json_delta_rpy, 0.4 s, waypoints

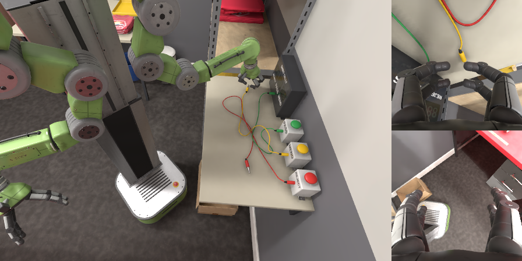R 192 -391 89, 59 14 -79, 15 -99 -7, 126, tips 18 -74 147, 18 74 147, -18 74 147, -18 -74 147. L 191 655 72, 2 35 -94, -99 -10 -6, 22, tips 19 19 131, 18 -19 130, -18 -19 130, -18 19 131. Base. Camera 602 -109 776, -42 39 -82, 65 76 2

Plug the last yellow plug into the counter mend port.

{"right": {"position": {"x": 0.2, "y": 0.3, "z": 0.1}, "rotation": {"roll": 0.1, "pitch": 0.0, "yaw": 0.0}}, "left": {"position": {"x": -18.7, "y": -0.8, "z": -17.1}, "rotation": {"roll": -0.3, "pitch": -8.2, "yaw": 21.1}, "thumb": {"thumb_x": 0.0, "thumb_y": 0.1, "thumb_z": 0.5}, "index": {"index_x": 0.0, "index_y": 0.6, "index_z": -0.3}, "middle": {"middle_x": 0.0, "middle_y": -0.6, "middle_z": 0.2}, "ring": {"ring_x": 0.0, "ring_y": 0.0, "ring_z": 0.3}}}
